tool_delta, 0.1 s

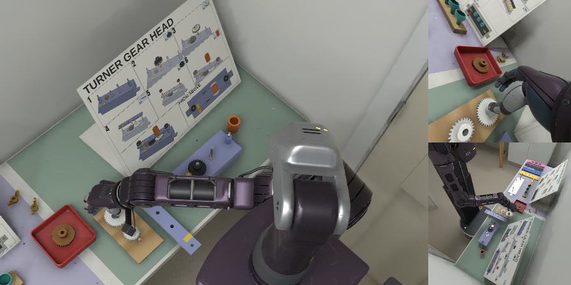R -153 1266 491, -1 100 0, -96 -1 30, 33, tips 12 16 105, 20 62 105, 5 61 105, -8 34 55, -18 33 50. Base. Camera 1323, 7 88 47, 100 -8 0

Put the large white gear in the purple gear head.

R485483500501500505501t500500500m500500500r500500500l500500500 B500500500
